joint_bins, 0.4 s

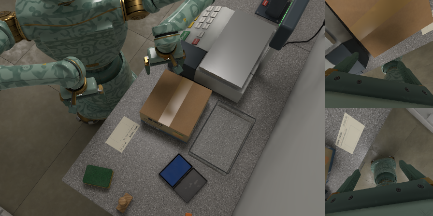R joints 134 15 -96 100 -97 106 -130, 456 -11 989, 0 0 -100, 0 -100 0, 110. L joints 170 59 -130 121 164 -114 89, 403 287 1023, -7 0 -100, 0 -100 0, 110. Torso joints 181. Camera 913 153 1900, -37 9 -92, 24 97 0

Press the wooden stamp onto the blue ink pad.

128 127 126 127 130 126 128 255 126 128 128 127 126 129 127 255 129
